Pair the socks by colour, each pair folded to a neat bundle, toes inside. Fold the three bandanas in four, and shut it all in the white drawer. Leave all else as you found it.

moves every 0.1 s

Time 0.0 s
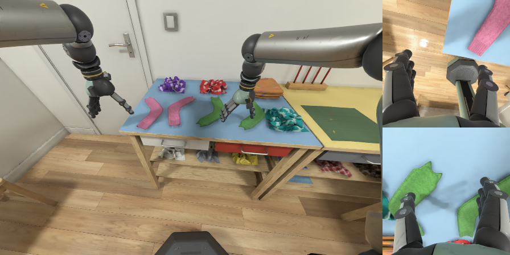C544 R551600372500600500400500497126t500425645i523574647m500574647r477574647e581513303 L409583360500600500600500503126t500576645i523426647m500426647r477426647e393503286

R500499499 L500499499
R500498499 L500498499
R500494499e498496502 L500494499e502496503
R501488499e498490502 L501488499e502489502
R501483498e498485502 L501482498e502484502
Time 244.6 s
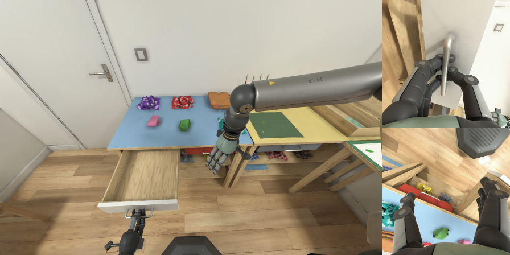C544 R530623328500600500421500439126t500425645i523574647m500574647r477574647e593523303 L431680287497524597500403524000t500498641i523507640m500488649r477507641e377619213

hold
L500499499
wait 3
Lt500483488m500521491r500505498
Lt500493496i500501500m500508497r500502499
Lt500501500i500499500m500500501r500499500
Lt500502500m500499500
Li500499500m500499500
Lt500501499i500499500r500499499
Lt500502499i500497500m500498499r500498499
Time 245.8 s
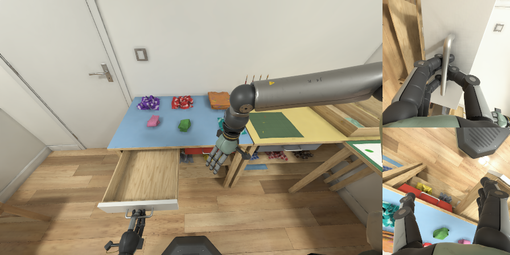C544 R530624328500600500421500439126t500425645i523574647m500574647r477574647e593524303 L431680287497524597500403524000t500500642i523506640m500485650r477505641e377618214

Lt500507501i500491502m500497499r500490502
Lt500513503i500484505m500496498r500482504
Lt500516503i500481505m500494498r500480504
Lt500517502i500481504m500492498r500483503
Lt500518502i500483502m500491499r500486502
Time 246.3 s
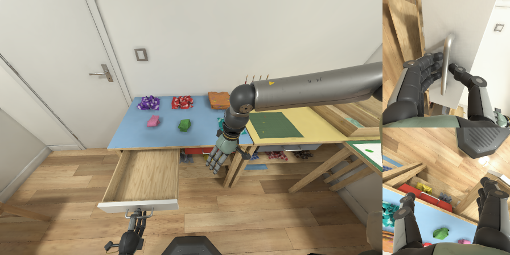C543 R530623328500600500421500439126t500425645i523574647m500574647r477574647e593524303 L431680287497525597500403525019t500515643i523483646m500478647r477483646e377618214

Lt500518502i500489501m500494500
Lt500516501m500498500
Lt500513501r500497500
Lt500510501m500501500
hold
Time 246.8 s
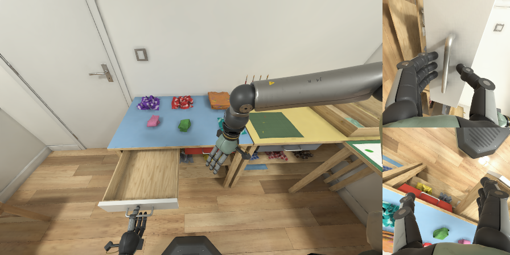C543 R530624328500600500421500439126t500425645i523574647m500574647r477574647e593524303 L431680287497525597500403525038t500531645i523475646m500475647r477475646e377618214

hold
Lt500504501
Lt500502501
Lt500501501
Lt500500501
Lt500499501
hold
Lt500498500
Lt500498500
Lt500497500
Lt500497500
Lt500497500
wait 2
Lt500498499
hold
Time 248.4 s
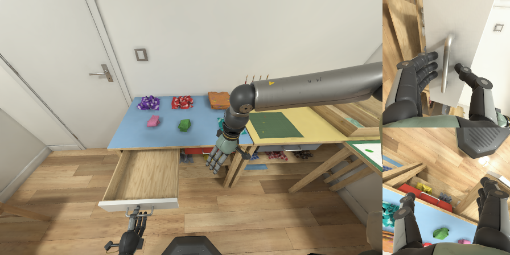C544 R530624328500600500421500439126t500425645i523574647m500574647r477574647e593524303 L431680287497524597500403524033t500526645i523475646m500475647r477475646e377618214

hold
Lt500501500
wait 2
L501498487t500502500i500499500m500499500r500499500e502497486
L501496475e503494473
L501490474501500500500i500499500e501491472
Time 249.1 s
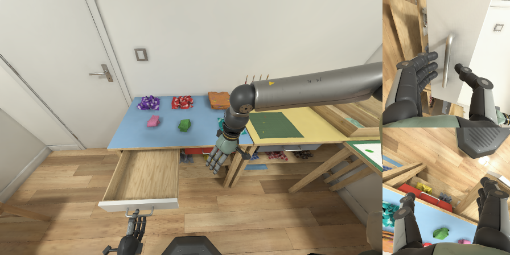C544 R530624328500600500421500439126t500425645i523574647m500574647r477574647e593524303 L431680282497525597499403525035t500527645i523475646m500474647r477475646e378617207

L500481481502500500500e497488478
L498468490503500500500e492482479
L496456498504500500500e488476478
L495450501504500500500e487472478
L495452502504501500500e488472481
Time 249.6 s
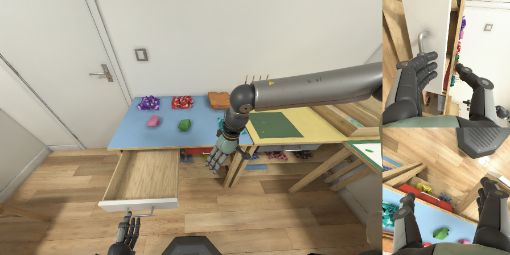C544 R530624328500600500421500439126t500425645i523574647m500574647r477574647e593524303 L430661278497521598499402521036t500527645i523474647m500474647r477474646e373606195

L495462505e490477486
L495475510500500500500e492485495
L495481522498500500500e491492506
L494484533497500500500
L494487542496500500500
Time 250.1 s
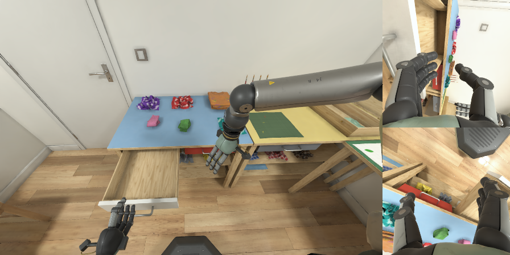C543 R530623328500600500421500439126t500425645i523574647m500574647r477574647e593524304 L427647288498522598499402522036t500528645i523474647m500474647r477474646e368598195

L494489547496501500500
L494489549496501500500
L494489550495500500500
R501499500501501500500 L495490547493500499500
R501499502501503500500 L495491544491500498500
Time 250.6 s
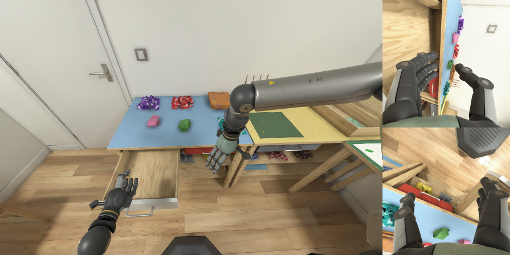C544 R530623328500600500420500440126t500425645i523574647m500574647r477574647e594523303 L423642315498531595499405531036t500528645i523474647m500474647r477474646e363601210

R500499506501504500500 L495491545489499498500
R500500510502504500500 L495492545487499497500
R500500511502504501500 L496493538488500497500
R500500511501503501500 L497494528490500498500
R501499510501503500500 L498495525491499498500e486471533
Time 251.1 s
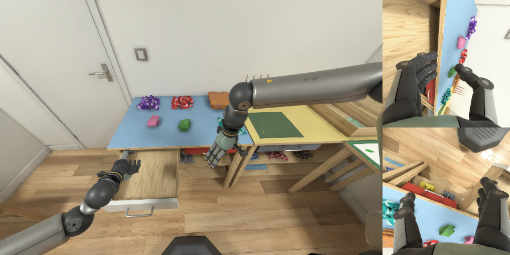C544 R530623333500600503416501446126t500425645i523574647m500574647r477574647e593524304 L420638338498550587493413550036t500528645i523474647m500474647r477474646e357594229

R501499509502503500500 L498496522491499498500e490474532
R500499510502503500500 L498497520491500498500e495483528
R500499510501503500500 L498498518491500498500e500495527
R500499510501503500500 L497496518491498497500e506504530
R500499511502504501500 L498493520491494494500
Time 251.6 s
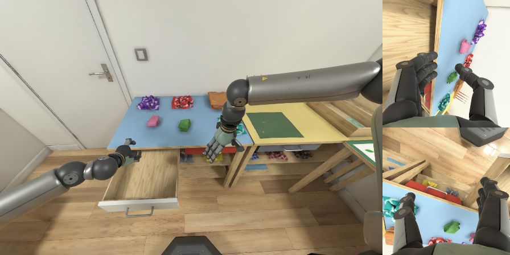C544 R529623339500600505413503451126t500425645i523574647m500574647r477574647e591525305 L418636350498562578488422561036t500528645i523474647m500474647r477474646e356588245

R500499513502506501500 L500491521491491491500
R500500514502506501500 L500489520491489489500
R499500515503506501500 L500486520491487489500
R498499514503506501500 L500486517492487489500e518496543
R498499514502506501500 L501486516492487489500e511481540
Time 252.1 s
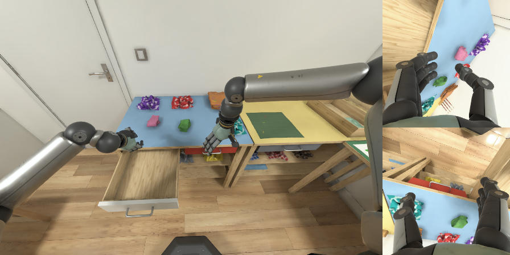C544 R529624348499600509408503461126t500425645i523574647m500574647r477574647e589526306 L418630362496573568459437566036t500528645i523474647m500474647r477474646e366593266

R498499514502507501500 L500486514492488489500e509477534
R497499513503507500500 L500487514492488489500e508477529
R497499512503506500500 L500490513492487489500e506474525
R497499512502506501500 L500492512492487489500e506473522
R497499511502506501500 L501495510493487490500e506474519
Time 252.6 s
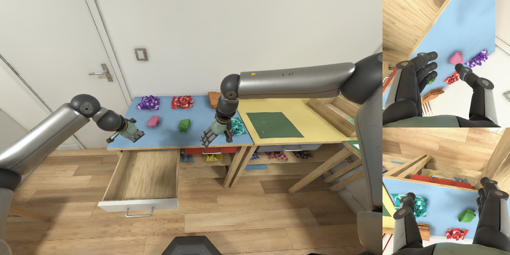C544 R527624356500599513404503473126t500425645i523574647m500574647r477574647e585527308 L418624370498583555432458560036t500528645i523474647m500474647r477474646e369579281

R497499511502505501500 L502497510493486491500e508475519
R497499510502505501500 L502498509493485493500e511476520
R496500510502505501500 L503498509493485494500e512475520
R496501510502504501500 L505499509493485494500e514476520
R496501509502504501500 L505499509493485493500e516479519
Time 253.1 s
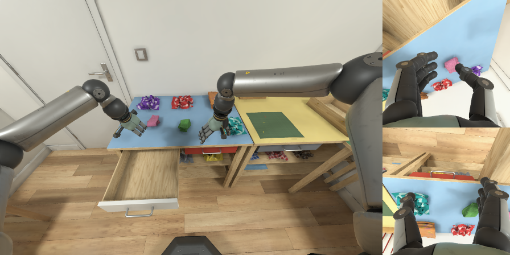C544 R525624362500599516402503482126t500425645i523574647m500574647r477574647e582528310 L419624375496590543413475542036t500528645i523474647m500474647r477474646e374565291

R495501509502505501500 L507499508493484493500e517481518
R494501508502505501500 L508500507493484493500e520482519
R494501508502505501500e494502503 L508501506493485494500e520483517
R494501508502505501500e490503504 L508501506493485494500e520483516
R494502507501505501500e490504504 L508502505493485494500e520484515
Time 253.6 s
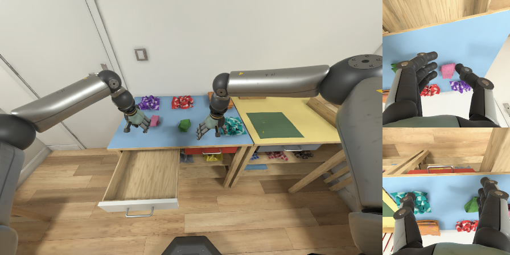C544 R521625367500598519400501492126t500425645i523574647m500574647r477574647e578529312 L423625379496595530402491516036t500528645i523474647m500474647r477474646e383555299

R494502506501504501500 L508503504493485494500e518486512
R495501505502503501500 L506502502495488495500e516487510
R497501502501502501500 L504501500496492496500e512491507
L503499500
R500499499
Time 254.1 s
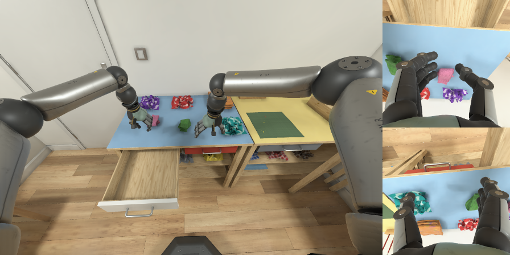C544 R519626370499598520400500497126t500425645i523574647m500574647r477574647e575530313 L425625381500598521400500498036t500528645i523474647m500474647r477474646e389548303

hold
R500499499 L500500498
hold
hold
B504504500
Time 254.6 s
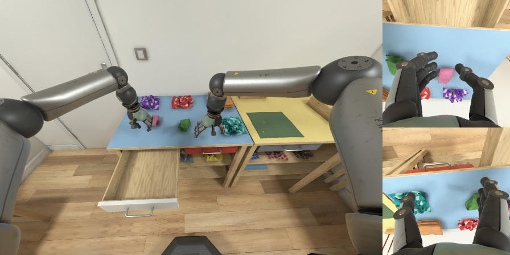C544 R519625370499598521400500497126t500425645i523574647m500574647r477574647e575530313 L425626381500598521400500498036t500528645i523474647m500474647r477474646e389549303

B512513500
B523525500
R496501502500500499500 B531534500
B537539499
B538540499
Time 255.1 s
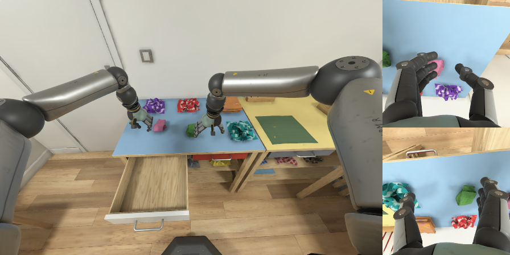C544 R519626370500598521400500497126t500425645i523574647m500574647r477574647e577530310 L425626381500598521400500498036t500528645i523474647m500474647r477474646e392549301

R503498497 B536538500
B528530500
B520521500
B509510499
hold
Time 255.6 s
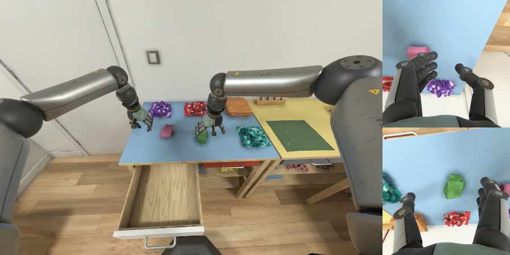C544 R520625369500598521400500497126t500425645i523574647m500574647r477574647e577530311 L426626380500598521400500498036t500528645i523474647m500474647r477474646e390548302

hold
hold
hold
hold
hold
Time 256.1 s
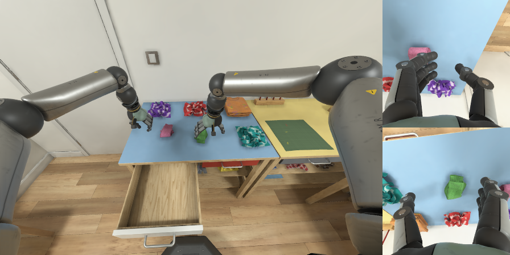C544 R519626370500598521400500497126t500425645i523574647m500574647r477574647e575530312 L425626381500598521400500498036t500528645i523474647m500474647r477474646e390549303

hold
hold
R500499501t500503500i500497500m500497500r500497500 L505499499t500503500i500497500m500497500r500497500
R498500504t500507500i500493500m500494500r500494500 L508500500t500507500i500493500m500494500r500493500e510496506
R497501507499501500500t500509500i500491500m500491500r500491500 L512501501499500500500t500510500i500490500m500491500r500490500e512492506
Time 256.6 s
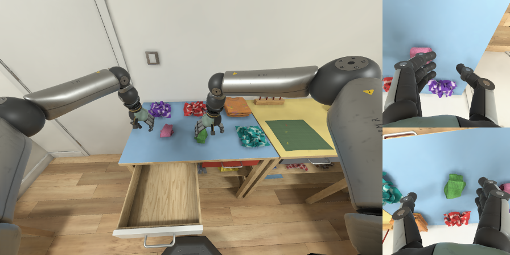C544 R518626371499598521400500497122t500429645i523568647m500569647r477569647e574530313 L427626381500598521400500498043t500531645i523470647m500470647r477470647e390548304

R497501509t500510500i500490500m500490500r500490500 L515501502499501500500t500511500i500489500m500489500r500489500e516491508
R497501510t500501501i500500501m500501500r500501500 L516501503t500512500i500489500m500488500r500489500e517491508
R497502509500501500500t500506502i500498501m500499501r500499501 L515501502t500512500i500488500m500488500r500488500e517491508
R497502509t500499499i500497499m500499499r500498499 L515502503499500500500t500513500i500488500m500488500r500488500e519492508
R497503509499501501500t500502499i500498499m500497499r500497499 L514503503t500513500i500488500m500488500r500488500e519494508
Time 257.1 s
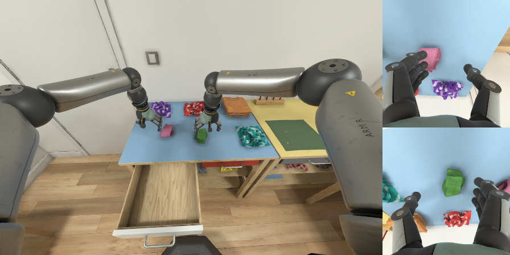C544 R516627377500598519400500499109t500436646i523561647m500563647r477562647e569532315 L436627384500598519400500499077t500548645i523453647m500453647r477453647e398542307

R497504509t500502499i500498499m500498499r500497499 L514503504499501501500t500513500i500489500m500488500r500489500e520493507
R496503508t500502500i500499500r500499500 L513503504t500512500i500489500m500489500r500489500
R497503507500501500500t500508501i500495501m500496501r500496501 L512503504
R497504507t500501500i500499500m500498500r500499500 L511503504
R497504507t500502500i500498500m500498500r500498500 L511504504500501500500
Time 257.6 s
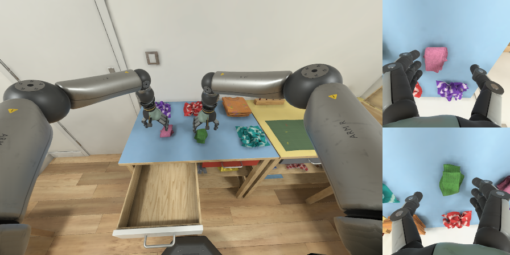C544 R514630382499598518400499500102t500440646i523559647m500559647r477559647e563535316 L442629387499598518400499500102t500560645i523440647m500440647r477440647e406541310

R497504507500501500500t500507500i500496500m500496500r500495500 L511505505
R497504507t500499499i500501500m500501500r500501500 L511505506
R498505507500500500500t500497499 L510505506
R497506506 L509505506500500500500
R497507505 L509507507
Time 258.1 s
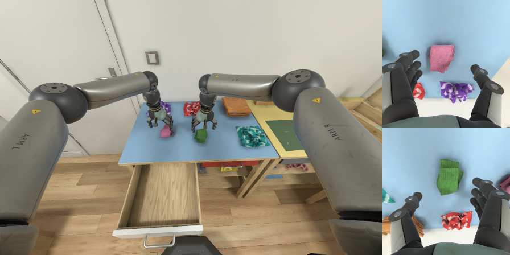C544 R512633387500598518400499501103t500439645i523559647m500560647r477560647e557538317 L447633391499598518400499501103t500561645i523440647m500440647r477440647e414544313

R497507505 L509508508
R498508506 L508508508500500500500
R498508506 L507508508
R497508505 L507509508
R498507503 L506506507
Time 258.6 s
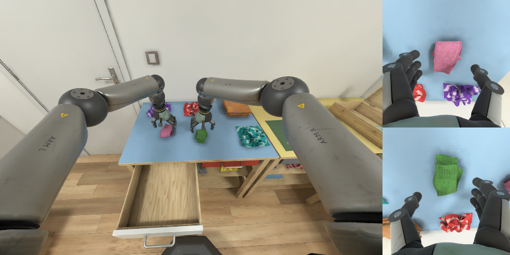C544 R511638390500598518400499501104t500439645i523559647m500560647r477560647e552543318 L452638396499598518400499501103t500561645i523440647m500440647r477440647e425549315

R499505501 L503504504
L502502501
R500500499500500500500
hold
hold
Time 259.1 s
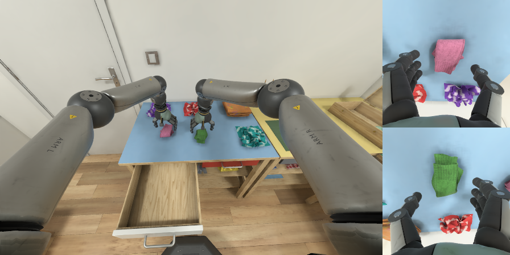C544 R510639391500598518400499501104t500439645i523559647m500560647r477560647e551544318 L452639397499598518400499501103t500561645i523440647m500440647r477440647e429550316

hold
hold
L499499497
hold
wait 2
R500502498 L500502497
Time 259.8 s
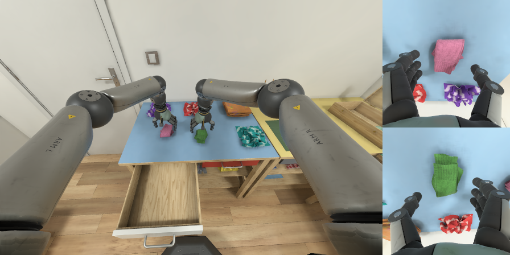C544 R510639391500598518400499501104t500439645i523559647m500560647r477560647e551544318 L452639397499598518400499501103t500561645i523440647m500440647r477440647e428550316

R500505498 L500506497499500500500
R500508498499500500500 L499509498
R500511498 L499511498499501500500
R499513498499500500500 L499513497
R499512498 L499513498499501500500
